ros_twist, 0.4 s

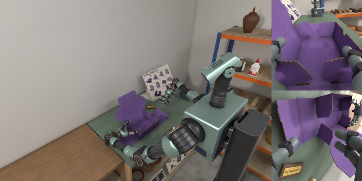R 593 -260 123, -3 79 -61, -3 61 79, 63, tips 0 -41 145, 12 39 147, -12 40 147. L 579 105 88, 3 -99 -14, -99 -2 -12, 104, tips 0 55 151, 12 -61 150, -12 -71 147. Base. Camera -195 714 1008, 66 -55 -51, -66 -75 -4

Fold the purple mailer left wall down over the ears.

right_twist: {linear: {x: 0.000, y: 0.000, z: 0.000}, angular: {x: 0.00, y: 0.00, z: 0.00}}
right_gripper: {position: 0.064}
right_thumb: {thumb_x: 0.000, thumb_y: 0.000, thumb_z: 0.000}
right_index: {index_x: 0.000, index_y: 0.000, index_z: 0.000}
right_middle: {middle_x: 0.000, middle_y: 0.000, middle_z: 0.000}
left_twist: {linear: {x: 0.000, y: -0.001, z: -0.005}, angular: {x: 0.00, y: 0.00, z: 0.00}}
left_gripper: {position: 0.079}
left_thumb: {thumb_x: 0.000, thumb_y: -0.016, thumb_z: -0.004}
left_index: {index_x: 0.000, index_y: 0.014, index_z: -0.002}
left_middle: {middle_x: 0.000, middle_y: 0.018, middle_z: 0.001}
cmd_vel: {linear: {x: 0.000, y: 0.000}, angular: {z: 0.000}}
